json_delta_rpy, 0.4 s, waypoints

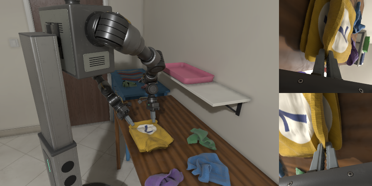R 457 -122 72, -20 -31 -93, 34 87 -37, 6. L 325 -62 68, 9 -81 -58, -23 -58 78, 6. Base. Camera -319 -829 699, 63 68 -38, 74 -67 1

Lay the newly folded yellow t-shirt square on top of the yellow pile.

{"right": {"position": {"x": 0.6, "y": 4.1, "z": 1.1}, "rotation": {"roll": 1.1, "pitch": -0.5, "yaw": 0.0}, "grip": 0.04}, "left": {"position": {"x": 2.0, "y": 5.3, "z": 1.1}, "rotation": {"roll": -0.6, "pitch": 0.5, "yaw": 0.0}, "grip": 0.04}}
